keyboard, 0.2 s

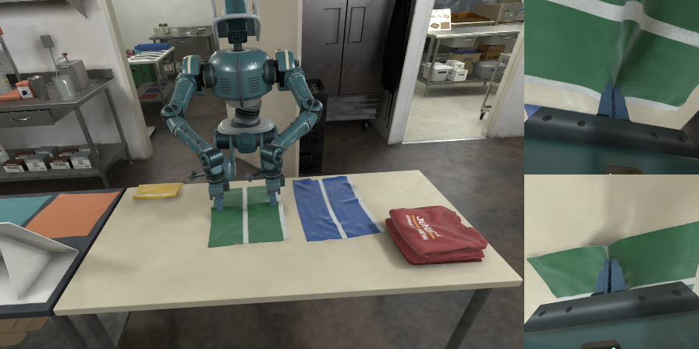R -191 686 873, 0 100 -1, -8 1 100, 2. L 9 684 887, 0 100 0, -8 0 100, 3. Base. Camera 1524, -3 53 85, 100 5 0

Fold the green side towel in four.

R> a1 r27 w10 e1 x2 L> r27 w5 e1 z3
